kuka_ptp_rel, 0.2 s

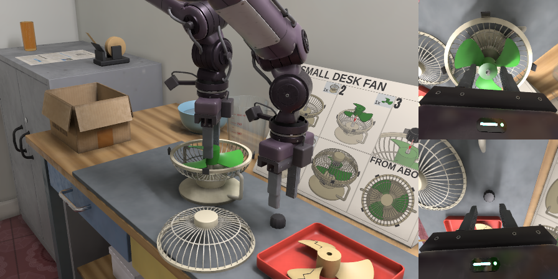R joints 93 24 -128 64 -57 17 -154, 589 -226 82, 0 0 -100, 95 33 0, 46. L joints 93 -4 -119 62 -65 16 119, 534 -27 118, 0 0 -100, 64 76 0, 49. Torso joints 765. Base. Camera 141 -818 483, 41 84 -36, 90 -44 0

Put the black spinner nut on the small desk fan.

R: PTP_REL {A1 -1.35, A2 -1.55, A3 -0.23, A4 -1.26, A5 0.92, A6 -0.16, A7 -0.53}
L: PTP_REL {A1 0.05, A2 0.08, A3 0.06, A4 0.23, A5 -0.01, A6 -0.11, A7 0.12}
L: GRIP(55.4)
